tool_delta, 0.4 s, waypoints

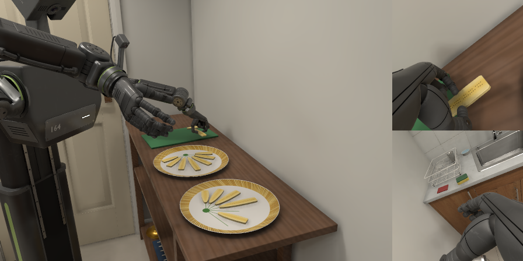R -60 173 620, 89 43 17, 6 25 -97, 81, tips 13 -10 103, 18 89 104, 3 90 105, -11 90 102, -24 88 86. L 1 514 1419, -5 100 -4, -90 -7 -43, 11, tips 14 -22 91, 15 -54 92, 5 -38 54, -8 -35 49, -18 -34 44. Base. Camera 1379, -1 33 94, 100 3 0

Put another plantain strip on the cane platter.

R500501500500500500500 L658544499484508471489t500498498i500505498m500500500r500500500l501501501 B500500500
